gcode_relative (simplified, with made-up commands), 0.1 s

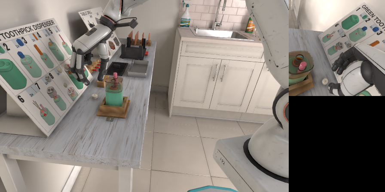R 529 -429 905, -1 1 -100, 94 34 0, 36, tips 21 37 177, 34 95 178, 9 95 178, -15 57 94, -31 55 85. Camera 544 266 1208, -27 -84 -48, -96 27 6

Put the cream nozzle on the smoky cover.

G91 G1 X-0.8 Y0.2 Z-2.3 A0.0 B0.0 C0.0 S36.8
